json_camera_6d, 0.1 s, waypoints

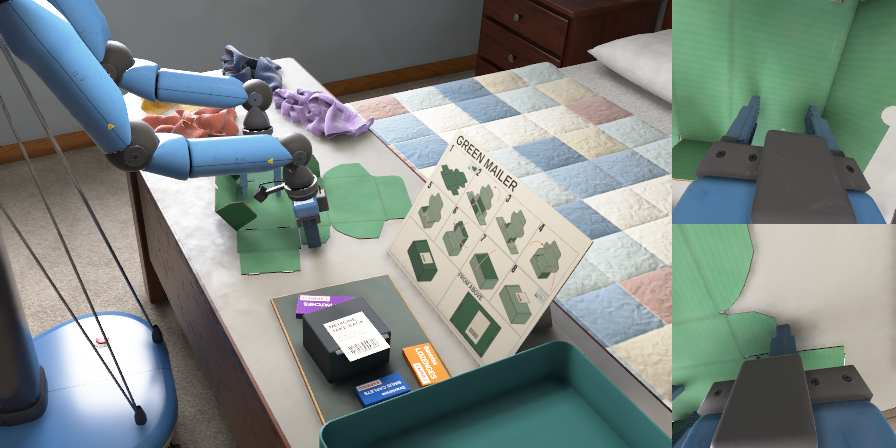R -47 36 1722, 17 81 56, 11 55 -83, 0. L -174 -77 1879, 2 94 35, -99 6 -9, 66. Base. Camera 1022, 1 -82 -57
{"right": {"position": [-0.047, 0.036, 1.722], "rotation": [0.980, -0.201, -0.002, 0.112, 0.552, -0.826], "gripper": 0.000}, "left": {"position": [-0.174, -0.077, 1.879], "rotation": [0.109, 0.349, -0.931, -0.994, 0.059, -0.095], "gripper": 0.066}, "base": [0.000, 0.000, 0.000]}

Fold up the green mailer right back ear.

{"right": {"position": [-0.046, 0.036, 1.728], "rotation": [0.981, -0.195, 0.001, 0.113, 0.566, -0.816], "gripper": 0.000}, "left": {"position": [-0.174, -0.065, 1.886], "rotation": [0.112, 0.337, -0.935, -0.994, 0.057, -0.098], "gripper": 0.066}, "base": [0.000, 0.000, 0.000]}
